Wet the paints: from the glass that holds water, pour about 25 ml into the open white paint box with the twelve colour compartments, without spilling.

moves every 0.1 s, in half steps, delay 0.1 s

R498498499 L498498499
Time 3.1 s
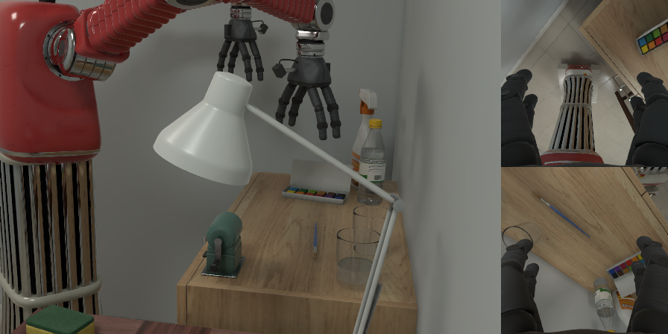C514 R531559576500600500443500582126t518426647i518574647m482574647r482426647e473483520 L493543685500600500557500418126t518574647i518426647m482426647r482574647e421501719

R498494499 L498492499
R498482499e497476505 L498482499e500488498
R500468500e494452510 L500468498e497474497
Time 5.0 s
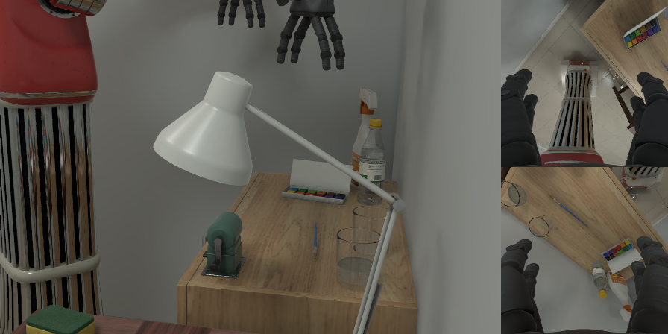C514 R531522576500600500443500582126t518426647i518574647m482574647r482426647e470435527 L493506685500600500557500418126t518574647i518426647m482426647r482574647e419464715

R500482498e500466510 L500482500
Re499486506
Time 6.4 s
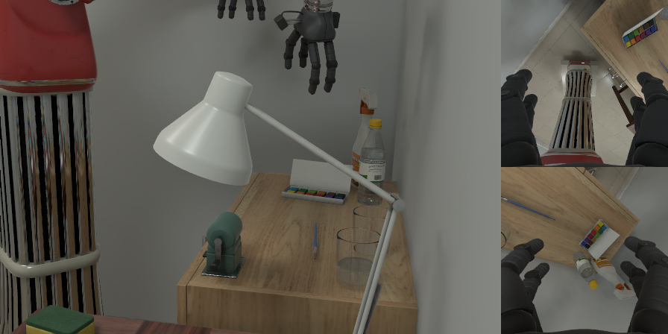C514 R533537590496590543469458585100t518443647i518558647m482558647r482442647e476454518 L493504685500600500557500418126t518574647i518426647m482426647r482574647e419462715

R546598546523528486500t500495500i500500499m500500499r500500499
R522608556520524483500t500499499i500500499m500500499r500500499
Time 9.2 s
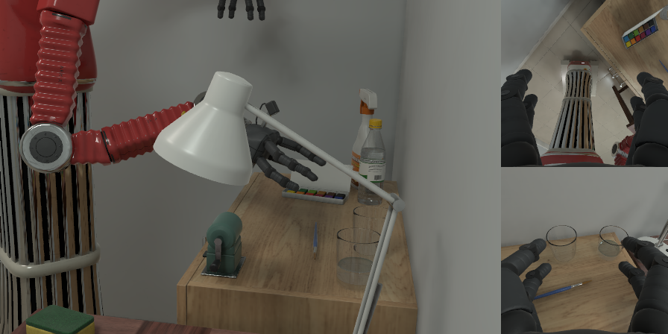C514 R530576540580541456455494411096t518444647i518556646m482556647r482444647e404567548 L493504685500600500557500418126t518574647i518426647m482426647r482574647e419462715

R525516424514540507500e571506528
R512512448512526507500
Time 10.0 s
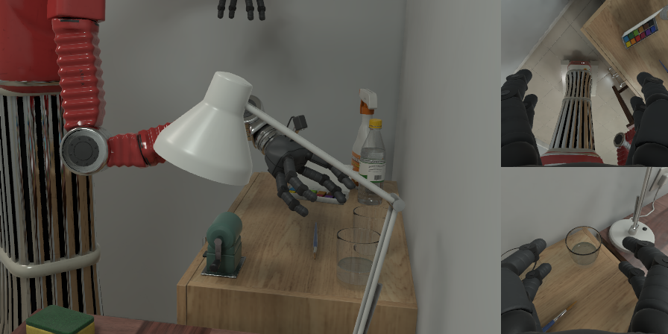C514 R536581523562550439430500429096t518444647i518556646m482556647r482444647e420569556 L493503685500600500557500418126t518574647i518426647m482426647r482574647e419462715

R508500492
R517506484
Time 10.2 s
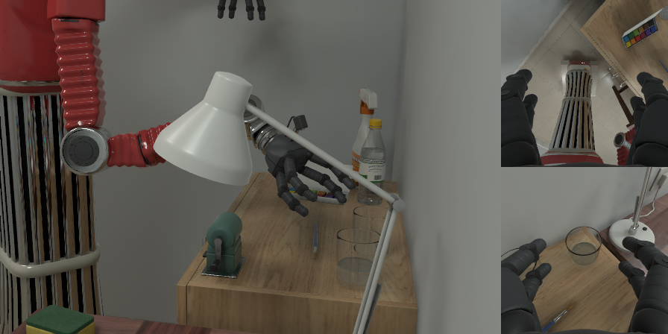C514 R537581522562550439430500429096t518444647i518556646m482556647r482444647e420569556 L493503685500600500557500418126t518574647i518426647m482426647r482574647e419462715

R528516473
R537528464
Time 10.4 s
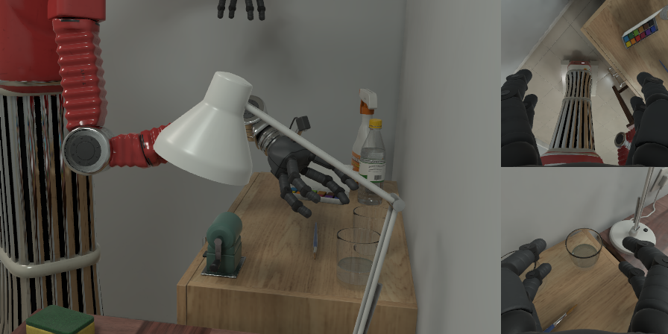C514 R539582520562550439430500429096t518444647i518556646m482556647r482444647e423569555 L493503685500600500557500418126t518574647i518426647m482426647r482574647e419462715

R541538463e533492482
R537548466e531492482
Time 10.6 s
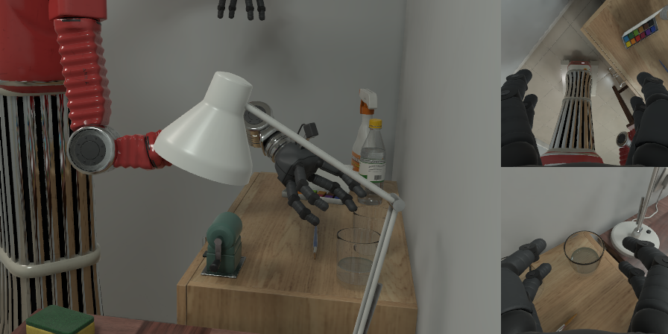C514 R543586516562550439429500429096t518444647i518556646m482556647r482444647e426568553 L493503685500600500557500418126t518574647i518426647m482426647r482574647e419462715

R528556473e524494490
R521558478
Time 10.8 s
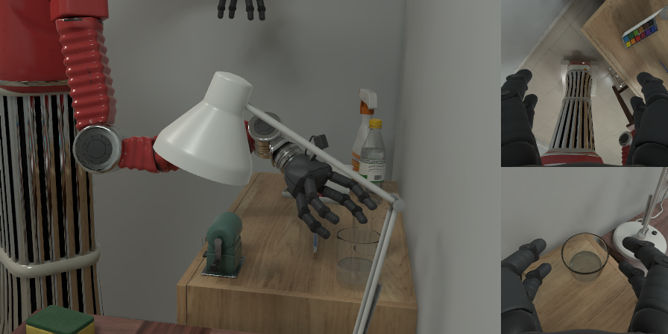C514 R546590514562550439429500429096t518444647i518556646m482556647r482444647e428567552 L493504685500600500557500418126t518574647i518426647m482426647r482574647e419462715

R515556484
R508548490
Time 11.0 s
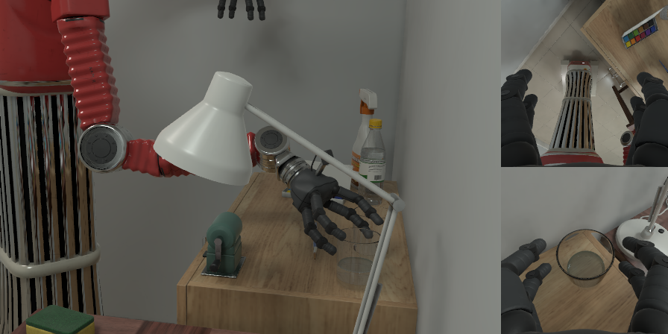C514 R549598511562550439429500429096t518444647i518556646m482556647r482444647e431567552 L493503685500600500557500418126t518574647i518426647m482426647r482574647e419462715

R503534495
R501518498
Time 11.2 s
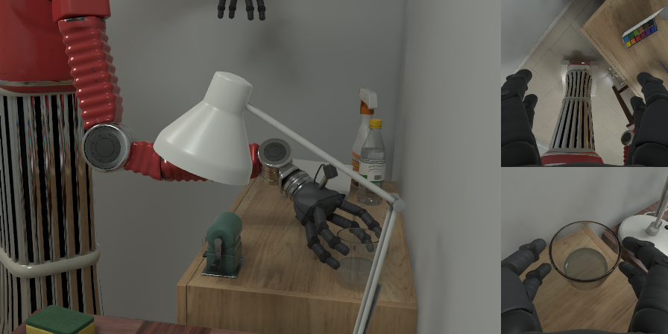C514 R550603510562550439430500429096t518444647i518556646m482556647r482444647e432567553 L493503685500600500557500418126t518574647i518426647m482426647r482574647e419462715

R500508498
hold
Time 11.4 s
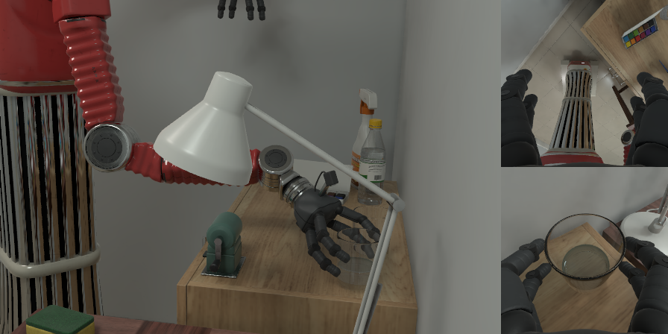C514 R550604510562550439430500429096t518444647i518556646m482556647r482444647e432567553 L493503685500600500557500418126t518574647i518426647m482426647r482574647e419462715

hold
hold
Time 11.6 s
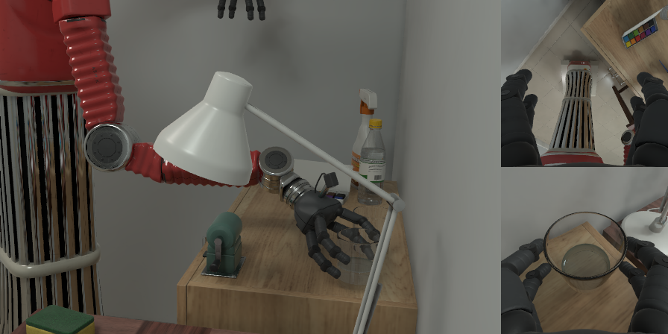C514 R550605510562550439430500429096t518444647i518556646m482556647r482444647e432567553 L493503685500600500557500418126t518574647i518426647m482426647r482574647e419462715

hold
R498496500
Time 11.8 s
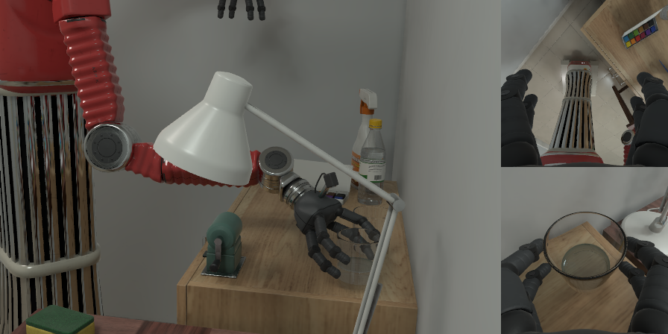C514 R550605510562550439430500429096t518444647i518556646m482556647r482444647e432567553 L493503685500600500557500418126t518574647i518426647m482426647r482574647e419462715

R498494499
hold
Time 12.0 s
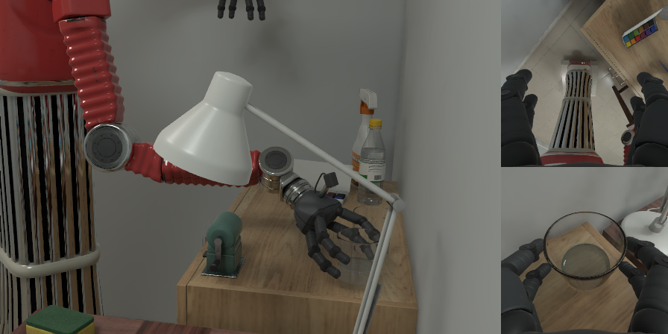C514 R550605510562550439430500429096t518444647i518556646m482556647r482444647e432567553 L493503685500600500557500418126t518574647i518426647m482426647r482574647e419462715

hold
hold
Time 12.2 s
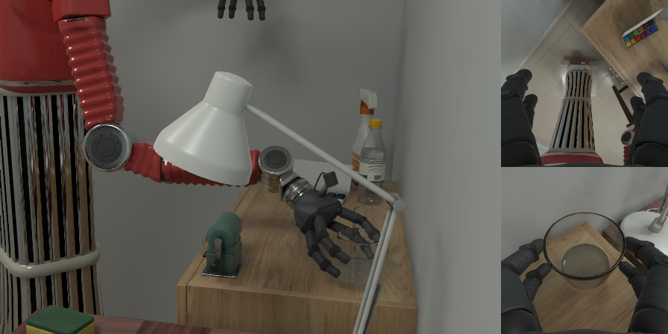C514 R550604510562550439430500429096t518444647i518556646m482556647r482444647e432567553 L493503685500600500557500418126t518574647i518426647m482426647r482574647e419462715

Rt500504500i500496500m500498500r500502500
Rt500507500i500493500m500494500r500506500
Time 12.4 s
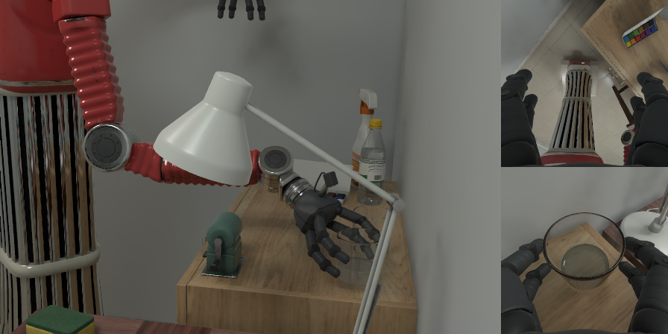C514 R550604510562550439430500429095t518444647i518555646m482556647r482444647e432567553 L493503685500600500557500418126t518574647i518426647m482426647r482574647e419462715

Rt500510500i500490501m500491500r500509500
Rt500509500i500489501m500489500r500511500
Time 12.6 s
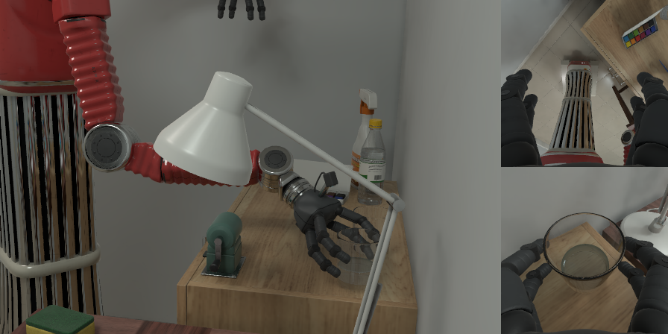C514 R550604510562550439430500429086t518449647i518551646m482552647r482448647e432567553 L493503685500600500557500418126t518574647i518426647m482426647r482574647e419462715

Rt500506500i500489500m500489500r500511500
Rt500504500i500489500m500489500r500511500
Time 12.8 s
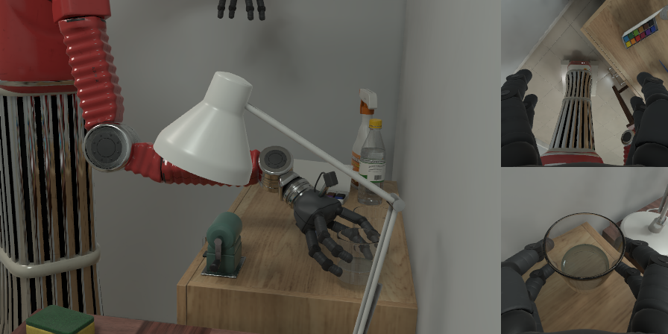C514 R550604510562550439430500429073t518455647i518544647m482545647r482455647e432567553 L493503685500600500557500418126t518574647i518426647m482426647r482574647e419462715

Rt500505500i500501500m500499500r500505500
Rt500500499i500491499m500491499r500509499
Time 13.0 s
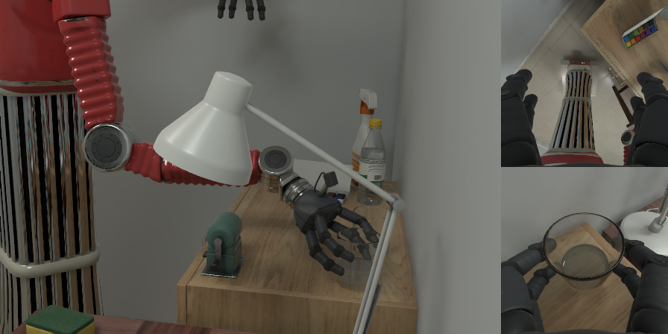C514 R550604510562550439430500429070t518456647i518542647m482542647r482458647e432567553 L493503685500600500557500418126t518574647i518426647m482426647r482574647e419462715

Rt500510499i500477496m500478496r500522496
Rt500519497i500464491m500464492r500534492
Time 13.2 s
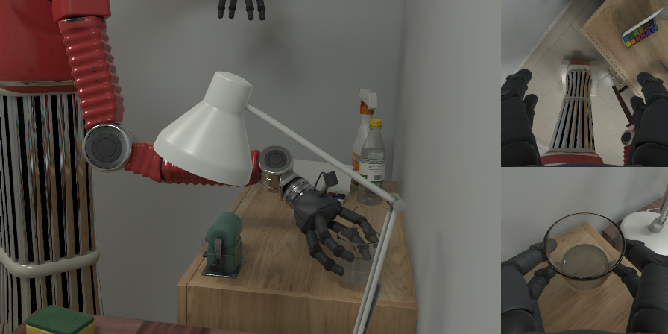C514 R550604510562550439430500429070t518457646i518542647m482542646r482459646e432567553 L493503685500600500557500418126t518574647i518426647m482426647r482574647e419462715

Rt500520497i500465491r500535491
Rm500466492
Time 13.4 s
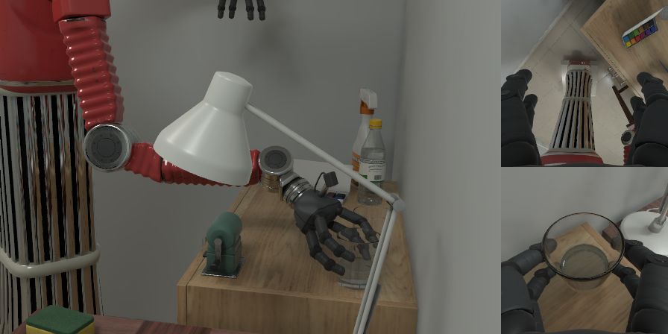C514 R550604510562550439430500429067t518458646i518540647m482540646r482459646e432567553 L493503685500600500557500418126t518574647i518426647m482426647r482574647e419462715

Rr500535491
hold
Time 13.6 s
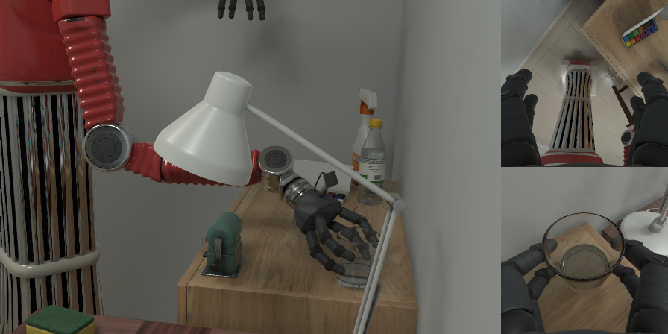C514 R550604510562550439430500429067t518458646i518540647m482540646r482459646e432567553 L493503685500600500557500418126t518574647i518426647m482426647r482574647e419462715

hold
R498490500
